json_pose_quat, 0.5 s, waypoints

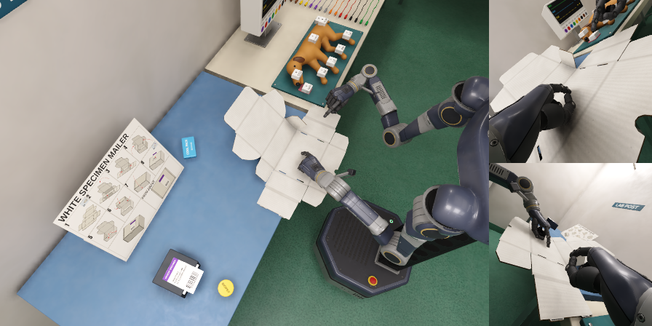R 475 -238 844, 25 52 -81, 34 74 58, 0, tips 33 78 95, 28 110 122, 5 40 64, -10 38 58, -22 37 55. L 461 36 787, 29 -21 -94, -77 53 -35, 0, tips 33 -78 95, 29 -110 121, 6 -40 64, -10 -38 59, -22 -38 55. Base. Camera 407 691 1923, 23 -42 -88, -88 -48 0
{"right": {"position": [0.475, -0.238, 0.844], "rotation": [0.069, 0.207, 0.930, 0.297], "gripper": 0.000, "thumb": [0.033, 0.078, 0.095], "index": [0.028, 0.110, 0.122], "middle": [0.005, 0.040, 0.064], "ring": [-0.010, 0.038, 0.058], "little": [-0.022, 0.037, 0.055]}, "left": {"position": [0.461, 0.036, 0.787], "rotation": [0.081, -0.457, 0.871, -0.160], "gripper": 0.000, "thumb": [0.033, -0.078, 0.095], "index": [0.029, -0.110, 0.121], "middle": [0.006, -0.040, 0.064], "ring": [-0.010, -0.038, 0.059], "little": [-0.022, -0.038, 0.055]}, "base": [0.000, 0.000, 0.000]}

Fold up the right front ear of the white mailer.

{"right": {"position": [0.391, -0.263, 0.786], "rotation": [0.071, 0.185, 0.911, 0.363], "thumb": [0.033, 0.077, 0.094], "ring": [-0.010, 0.038, 0.059]}, "left": {"position": [0.458, 0.039, 0.771], "rotation": [0.068, -0.459, 0.876, -0.131], "thumb": [0.032, -0.077, 0.095], "index": [0.025, -0.080, 0.127]}}
